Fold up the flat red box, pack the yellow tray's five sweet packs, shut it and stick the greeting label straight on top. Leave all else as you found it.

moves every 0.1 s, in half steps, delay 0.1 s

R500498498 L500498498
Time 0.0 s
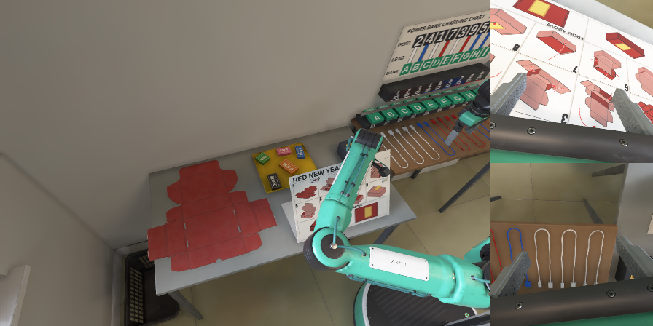C551 R697698429499600500411499455110e790655436 L589712393500600500410500456110e544670312

R500494498 L502494498
R502484498e498486502 L502484498e501486504
R502470498e500470502 L502468498e500470502
R502456498e498458502 L500456498e500456502
R503446496e498454502 L501448496e502454502
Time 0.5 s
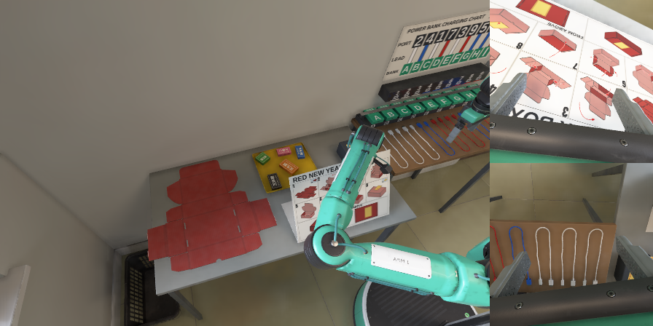C551 R697692429499600500411499455110e790650436 L589707393500600500410500456110e543664313

R500440498e496452499 L500442498e501452504
R500450498e496458501 L502450498e501458504
R500456498e498460502 L502454498e501460504
R502458498e498460502 L500458498e501460504
R502458498e498460502 L500458498e500458502
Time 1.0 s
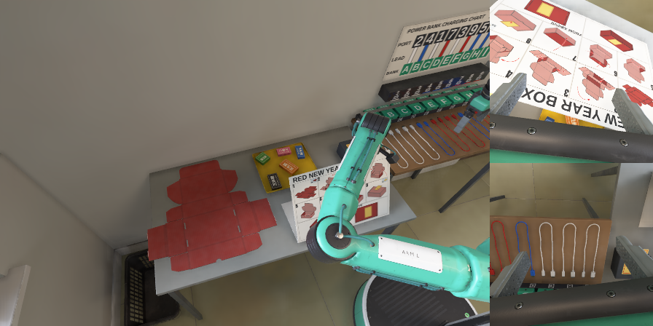C551 R697679429499600500411499455110e790638436 L589694393500600500410500456110e544653313

R500456498e498458502 L500456498e500458502
R500458498e498458502 L502456498e501458504
R500458498e498460502 L502456498e501460504
R502462498e498464502 L500462498e500462502
R502472498e500466502 L500472498e500466502
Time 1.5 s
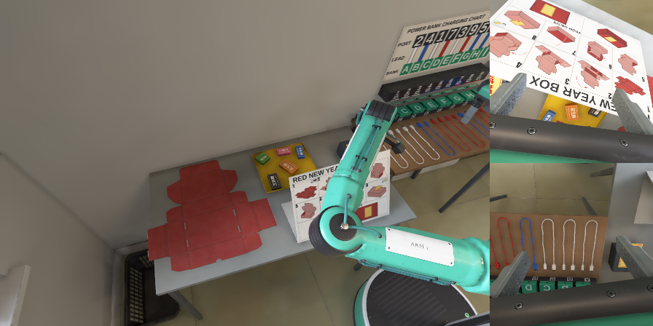C551 R697668429499600500411499455110e790627436 L589683393500600500410500456110e544641313

hold
hold
hold
R500496498
hold
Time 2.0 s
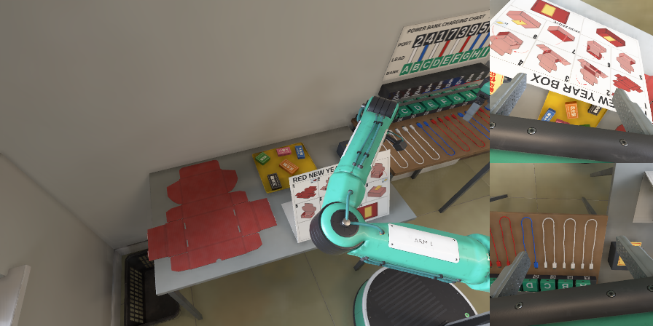C551 R697667429499600500410499455110e790624436 L589682393500600500410500456110e544639312

hold
B500503499
B499507498
B499513497
B499518496
B499523495
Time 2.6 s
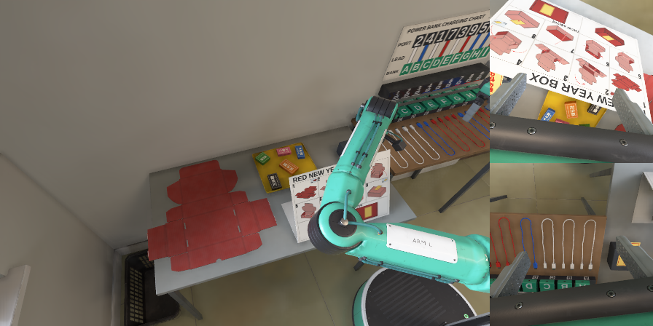C551 R695667428499600500410499456110e787624433 L587681392500600500410500456110e539639311

B498528494
B497534493
B497539491
B497543490
B497547489
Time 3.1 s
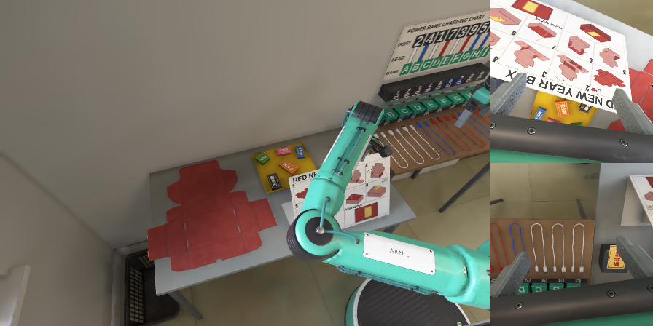C551 R684667419499600500409499458110e774624421 L574681386500600500409500459110e524639307

B497551489
B497556488
B496559487
B496562485
B496565485
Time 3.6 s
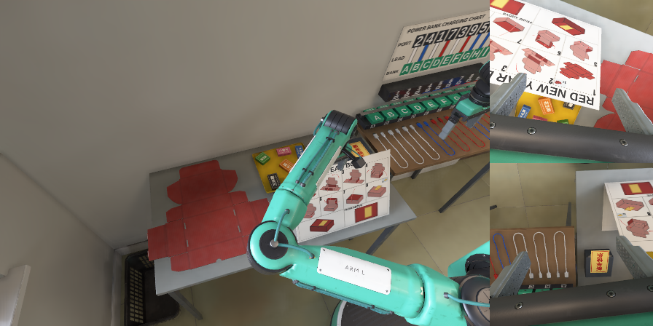C551 R663667405499600500407499463110e754624403 L553681378500600500407500463110e498639300

B496569485
B496571484
B496572483
B495573483
B495575484
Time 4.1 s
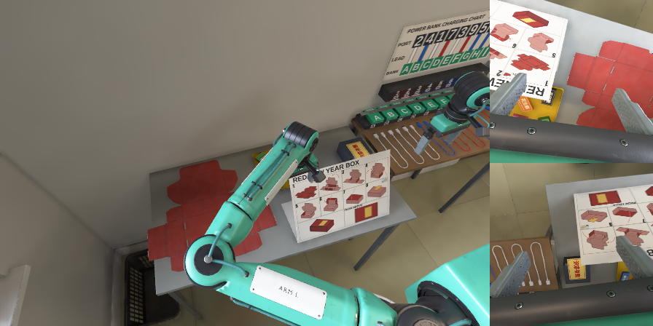C551 R637667390499600500405499468110e727624381 L525681369500600500405500468110e465639295

B495576483
B496577483
B496577483
B496576483
B495575483
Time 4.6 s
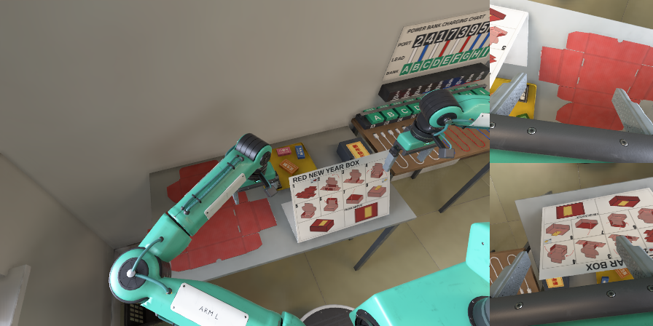C551 R607667374499600500403499474110e696624360 L493681360500600500403500474110e429639290

B495574483
B496573483
B496571484
B496569485
B496566485
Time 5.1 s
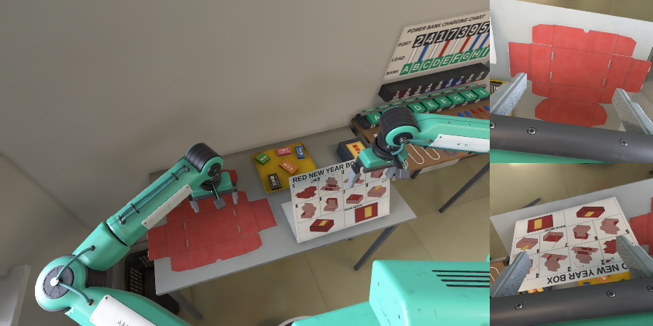C551 R577667361499600500402500480110e666624342 L463681354500600500402500480110e395639288

B496563485
B496560486
B496556488
B497552488
B497549489
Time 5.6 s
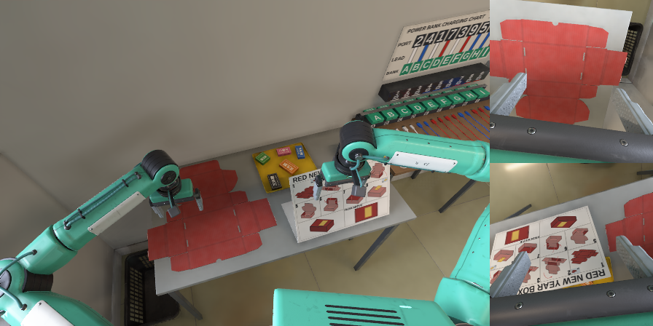C551 R552667351500600500401500485110e641624328 L438681350500600500401500485110e368639288

B497545490
B497539491
B498534492
B498530493
B498525494
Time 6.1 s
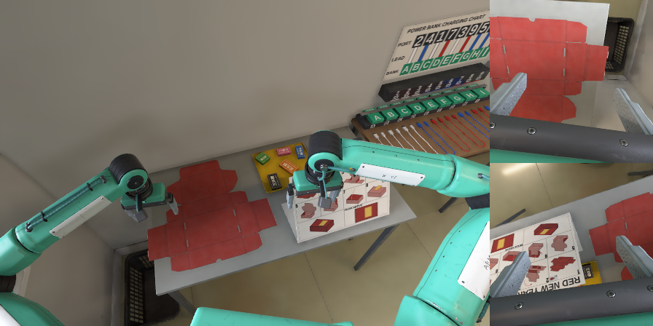C551 R535667346500600500401500489110e624624320 L421681349500600500401500489110e350639289

B498520496
B499514497
R504498497 B500509498
hold
hold
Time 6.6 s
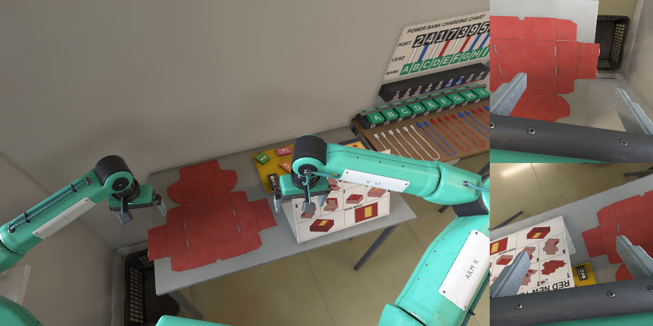C551 R528667344500600500401500490110e618624318 L415681348500600500401500490110e344639289

hold
hold
hold
hold
hold
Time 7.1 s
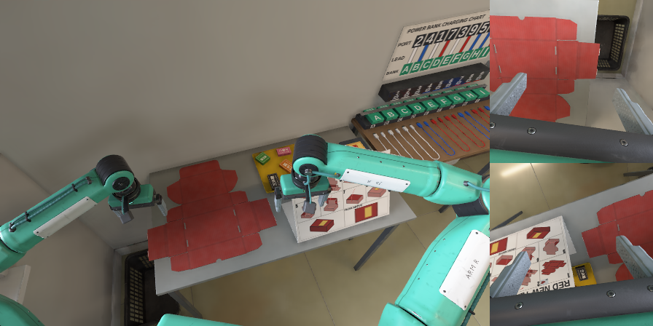C551 R529667344499600500401499490110e618624318 L415681348500600500401500490110e344639289

hold
hold
R497500496
R491502493497504505500
R482504491493506509500
R474506488490510514500e497504505
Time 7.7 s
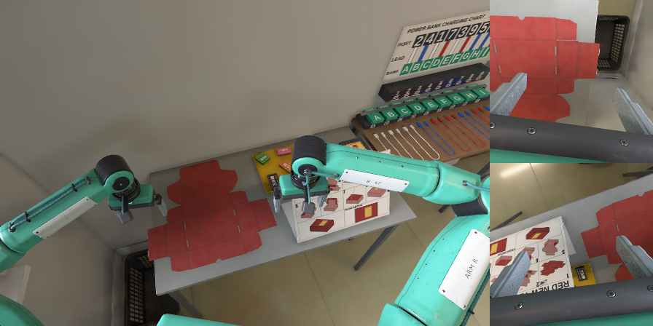C551 R528667343497600499400497492110e618625318 L415681348500600500401500490110e344639289

R463508484487514518500e495506507
R452508479483518521500e493508509
R444508477477524524500e492510511
R435504476472528529500e492512511
R427500475467534532500e494518513
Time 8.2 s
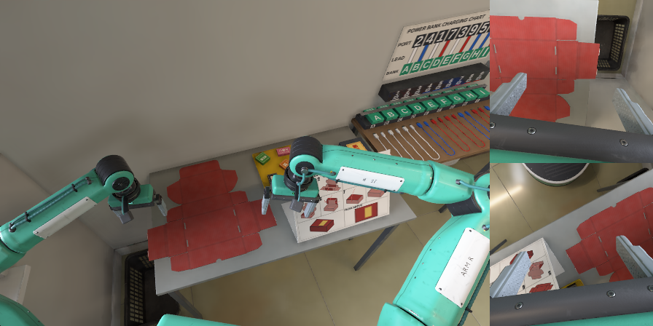C551 R516670339478596485403479510110e616627320 L415681348500600500401500490110e344639289

R421494476461540533500e492524515
R416484479455544534500e490522516
R411476486449550534500e492520513
R410468496441554534500e490524516
R410462510434560533500e490528516
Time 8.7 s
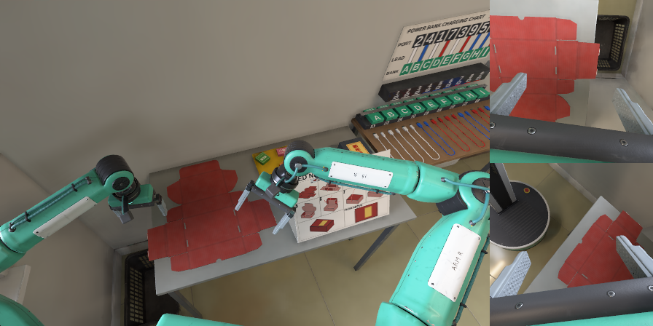C551 R494666334442574466425467557110e614631324 L415681348500600500401500490110e344639289

R413458528426564532500e490530516
R420458547420568531500e488532516
R430462568413570528500e490534516
R441470586407572525500e488534516
R450476603405572525500e481534519
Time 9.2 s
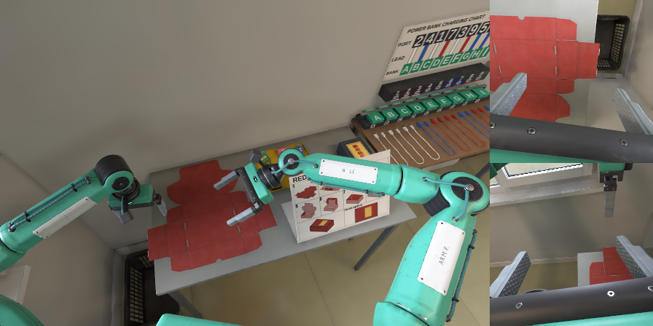C551 R473656347408530475478514597110e610638328 L415681348500600500401500490110e344639289

R459480612408572523500e477526520
R467484609412570522500e475510518
R470484602420568519500
R474490593425566514500
R483498582429564511500
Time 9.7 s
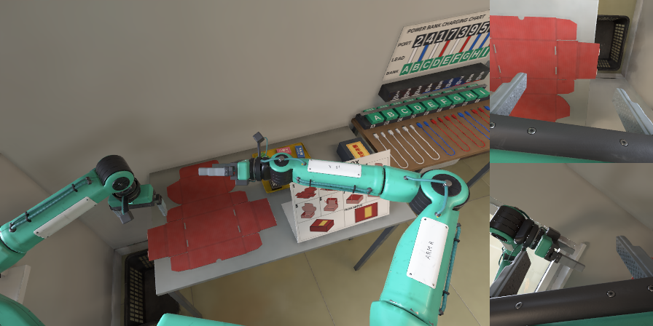C551 R462652375403509523521581555110e603638333 L415681348500600500401500490110e344639289

R496518574428564507500e455476521
R509538567426568506500e456474519
R524562561418572507500
R537578553411578512500e452482518
R547584539411582516500e454488517
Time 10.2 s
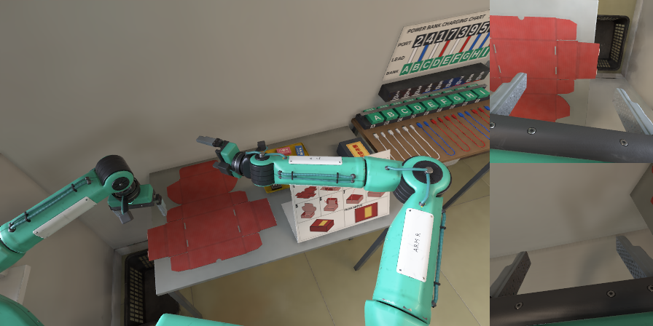C551 R464662394429534562522594473110e592632338 L415682348500600500401500490110e344639289

R552584524418584517500e454494517
R554582510426582516500e460496515
R552576494435580514500e458500515
R550568482443580509500e461496512
R550560472448576506500e461500512
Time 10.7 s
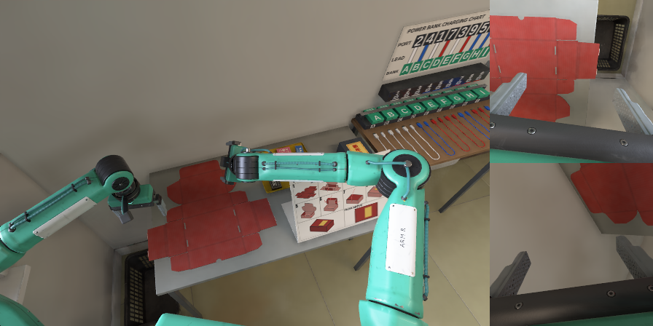C551 R477684398470572562466553422110e582631341 L415681348500600500401500490110e344639289

R547550464456572503500e467498509
R544542461461568498500e469502509
R540532457467562495500e469502509
R534526458471556495500e473504508
R530518459476550492500e477500506
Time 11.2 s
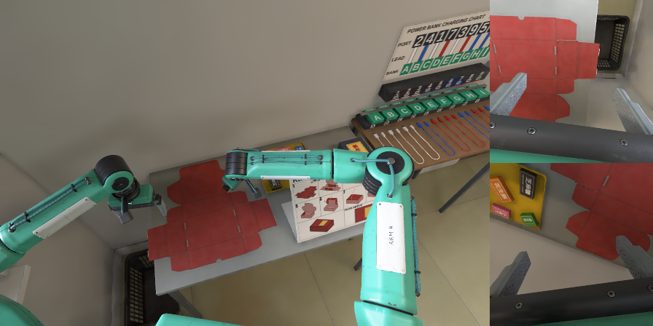C551 R488696388502592540422527444110e575630343 L415681348500600500401500490110e344639289

R528512461480544491500
R523508464484536490500
R518504471487530492500
R514502475491524493500
R511500480493518495500
